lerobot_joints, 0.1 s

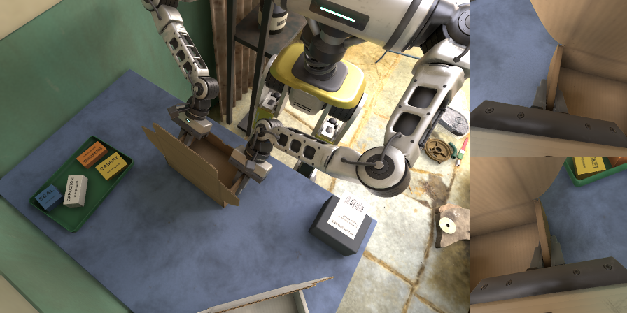R joints 18 63 -67 123 -1 -63 87, 366 -268 27, 62 -9 -78, -15 -99 0, 9. L joints 68 3 -119 96 22 -76 113, 400 -51 28, 63 -8 -77, -12 -99 1, 10. Torso joints 465. Base. Camera 648 59 802, -39 -19 -90, -50 87 3
{"right_j1.pos": 17.6, "right_j2.pos": 63.1, "right_j3.pos": -67.3, "right_j4.pos": 122.8, "right_j5.pos": -1.2, "right_j6.pos": -63.1, "right_j7.pos": 87.2, "right_grip.pos": 9, "left_j1.pos": 67.8, "left_j2.pos": 2.6, "left_j3.pos": -118.9, "left_j4.pos": 96.0, "left_j5.pos": 21.8, "left_j6.pos": -75.8, "left_j7.pos": 112.5, "left_grip.pos": 9, "t1.pos": 465.4, "forward.pos": 0.0, "left.pos": 0.0, "turn_left.pos": 0.0}

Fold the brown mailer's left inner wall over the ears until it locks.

{"right_j1.pos": 16.7, "right_j2.pos": 62.7, "right_j3.pos": -67.7, "right_j4.pos": 121.8, "right_j5.pos": -4.2, "right_j6.pos": -62.1, "right_j7.pos": 88.5, "right_grip.pos": 8, "left_j1.pos": 65.9, "left_j2.pos": 2.0, "left_j3.pos": -120.5, "left_j4.pos": 92.9, "left_j5.pos": 20.0, "left_j6.pos": -74.4, "left_j7.pos": 113.7, "left_grip.pos": 8, "t1.pos": 463.4, "forward.pos": 0.0, "left.pos": 0.0, "turn_left.pos": 0.0}
